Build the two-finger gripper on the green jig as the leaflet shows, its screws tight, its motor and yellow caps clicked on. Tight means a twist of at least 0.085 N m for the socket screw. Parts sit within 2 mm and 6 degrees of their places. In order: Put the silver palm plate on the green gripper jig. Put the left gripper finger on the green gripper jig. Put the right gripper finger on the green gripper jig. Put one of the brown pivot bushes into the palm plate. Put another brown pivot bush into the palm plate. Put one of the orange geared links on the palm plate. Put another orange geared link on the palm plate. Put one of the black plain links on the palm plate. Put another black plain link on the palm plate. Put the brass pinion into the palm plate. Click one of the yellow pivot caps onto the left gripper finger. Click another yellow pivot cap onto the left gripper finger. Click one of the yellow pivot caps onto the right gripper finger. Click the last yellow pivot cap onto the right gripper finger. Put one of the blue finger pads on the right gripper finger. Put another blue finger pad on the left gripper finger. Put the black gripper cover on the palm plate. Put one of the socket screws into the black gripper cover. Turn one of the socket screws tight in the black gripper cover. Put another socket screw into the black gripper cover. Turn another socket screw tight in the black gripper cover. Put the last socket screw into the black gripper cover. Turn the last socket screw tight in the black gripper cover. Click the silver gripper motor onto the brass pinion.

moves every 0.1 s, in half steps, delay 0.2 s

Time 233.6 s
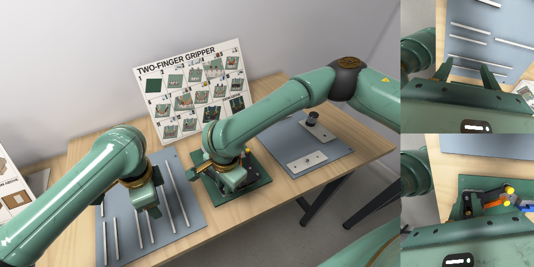C546 R504626317500600500427500568020e570559344 L458613303500600500461500592064e417568245

R499500498500382500500
R499500498500382500500
R502500499500382500500
R502500499500382500500
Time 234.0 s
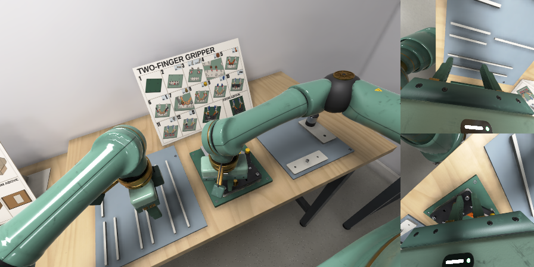C546 R503626317500600499401500486020e571567344 L458613303500600500461500592064e417568245

R500500500500382500500
R499500498500382500500
R499500498500382500500e498542490
R502500499500382500500
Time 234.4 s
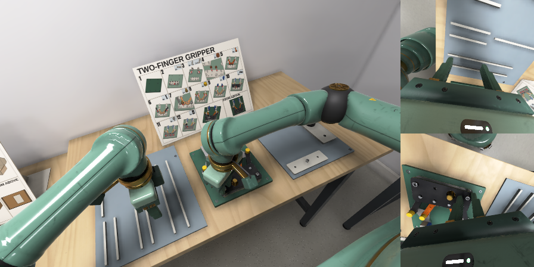C546 R503626318501600499447500415020e571574343 L458613303500600500461500592064e417568245

R502500499500382500500
R502500499500380500500
R499502498500390500500
R500500500500432500500e497526488
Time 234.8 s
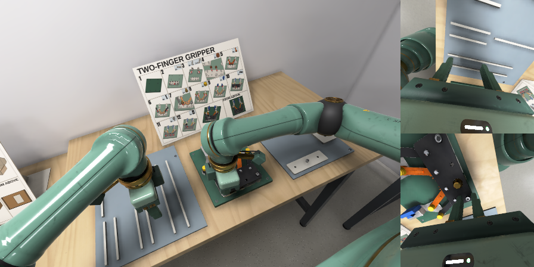C546 R503626317501600500533499406020e571582341 L458613303500600500461500592064e417568245

R500500500500474500500
hold
hold
hold
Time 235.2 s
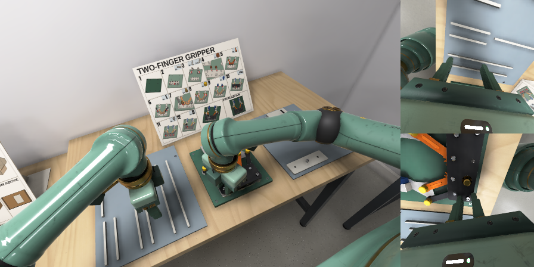C546 R503626318501600500568499427020e570588339 L458613303500600500461500592064e417568245

R501498497500500500480
hold
hold
hold
R500500500500526500500
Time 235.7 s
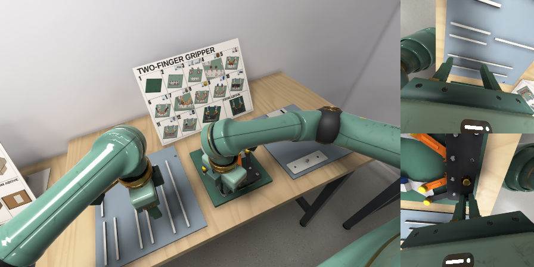C546 R503626317501600500568499427009e570588339 L458613303500600500461500592064e417568245

R500500500500574500500
R500498500500608500500
R500498500500618500500
R500498500500620500500e505468511
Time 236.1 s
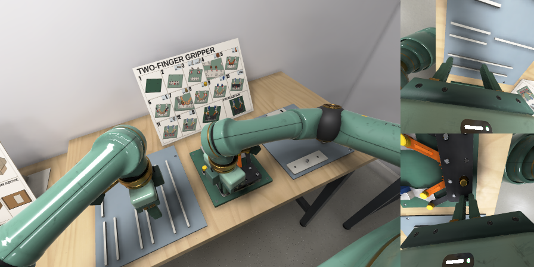C546 R503626317501600500548499412009e571585340 L458613303500600500461500592064e417568245

R500498500502620499500
R500498500502620499500
R500498500503618501500
R500498500501618502500
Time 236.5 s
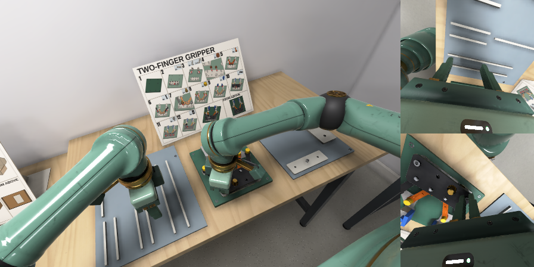C546 R503627317501600499463499407009e571577343 L458613303500600500461500592064e417568245

R500498500500618500500
R500498500500618500500e497468503
R502498499500618500500
R502498499500618500500
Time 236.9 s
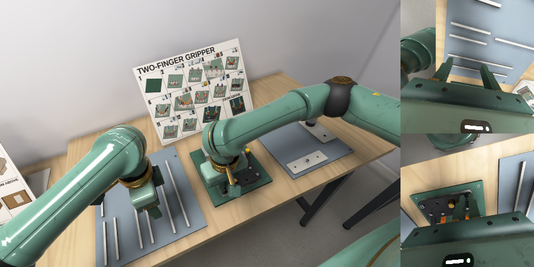C546 R503627317500600499405499469009e572569344 L458613303500600500461500592064e417568245

R502498499500620500500
R502498499500618500500
R502498499500620500500
R502498499500618500500
